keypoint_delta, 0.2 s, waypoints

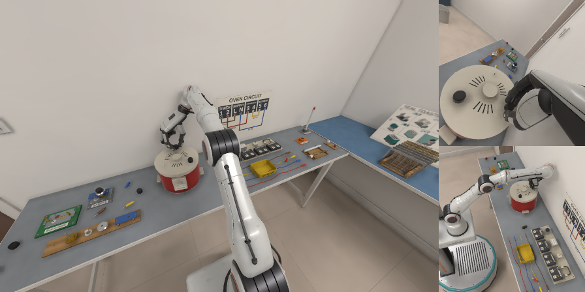R -243 499 649, 0 100 -1, -89 0 -45, 17, tips 21 46 176, 34 84 178, 9 85 177, -14 61 80, -31 60 72. Camera 682, 0 61 79, 100 0 0

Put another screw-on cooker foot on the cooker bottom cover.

R502499498486499495512499508t501516495i498492498m500492497r500500500l501499500
